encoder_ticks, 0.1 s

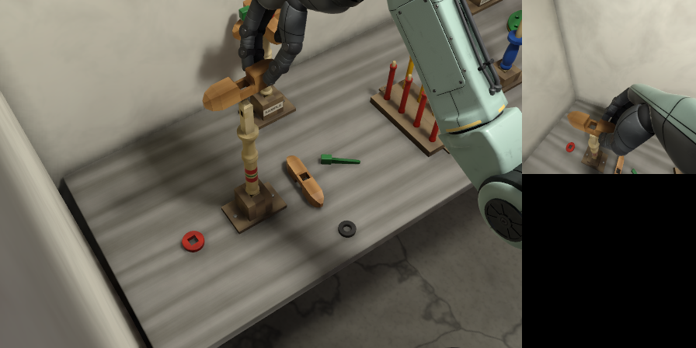R joints -1 10 122 21 -96 21, 571 132 354, -8 46 -88, 100 0 -9, 21, tips 20 36 148, 31 76 150, 8 76 149, -14 51 67. Torso joints 777. Camera 52 462 925, 51 -31 -81, -56 -83 -4
2032,2161,3441,2285,954,2286,21,20,36,148,31,76,150,8,76,149,-14,51,67,777

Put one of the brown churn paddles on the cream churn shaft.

2036,2153,3431,2290,970,2270,6,22,51,144,29,66,147,7,69,147,-14,51,68,777
